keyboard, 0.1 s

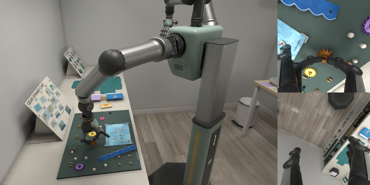R 263 256 1740, 0 100 0, -72 0 -69, 126, tips 0 -75 145, 23 74 147, 0 74 147, -23 74 147. L -250 696 836, 4 100 3, -77 5 -64, 8, tips 0 15 129, 23 -91 139, 0 -10 131, -23 -91 138. Base. Camera 744, 1 42 91, 100 -1 0

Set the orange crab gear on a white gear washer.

L> d20 r1 w7 e2 x8 index 0 1 1 ring 0 1 1
